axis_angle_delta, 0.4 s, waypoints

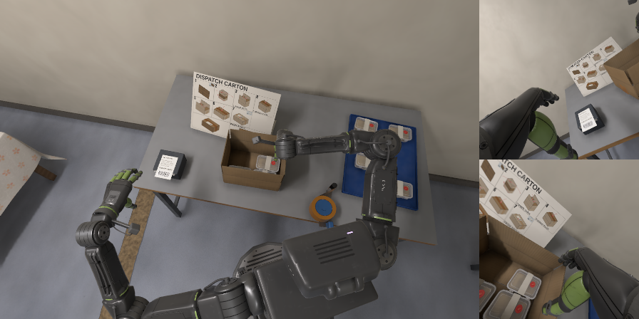R 507 -113 1037, 1 2 -100, 84 -54 0, 86, tips 15 -4 124, 21 97 126, 4 97 125, -13 98 122, -27 98 105. L 467 444 1122, 37 -18 -91, -83 38 -42, 96, tips 15 13 123, 21 -105 124, 4 -106 125, -13 -107 122, -28 -104 102. Base. Camera 74 190 1977, 41 -13 -90, -31 -95 0

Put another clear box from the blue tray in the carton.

right position: -6.7 -12.7 -0.9; rotation: 0.85 -0.52 -0.01 3.3; gripper: 9.0; thumb: 0.0 -0.2 0.0; index: 0.0 0.2 0.0; middle: 0.0 0.2 0.0; ring: 0.0 0.2 0.0; little: 0.0 0.1 -0.1
left position: 0.0 -0.1 0.1; rotation: 0.97 0.09 0.23 0.1; thumb: 0.0 0.0 0.0; index: 0.0 0.0 0.0; middle: 0.0 0.0 0.0; ring: 0.0 0.0 0.0; little: 0.0 0.0 0.0
base: 0.0 0.0 0.0
